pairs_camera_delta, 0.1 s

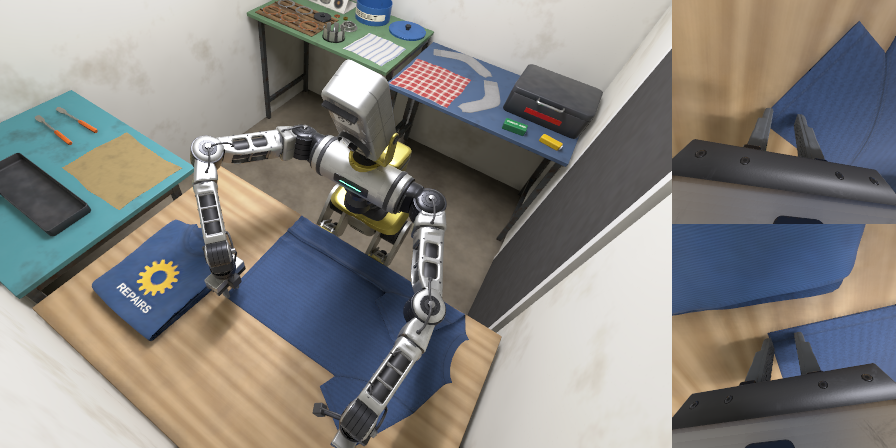R -325 202 1108, -8 59 80, 55 -64 53, 30. L 30 525 904, -8 59 80, 55 -64 53, 31. Base. Camera 1841, 8 -59 -80

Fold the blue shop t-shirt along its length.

R: position x=-1 y=+2 z=+2 rotation rx=-0.1 ry=+0.0 rz=+0.2 | L: position x=-1 y=+2 z=+1 rotation rx=-0.2 ry=-0.1 rz=+0.0 | base forward=+0 left=+0 turn_left=+0.0
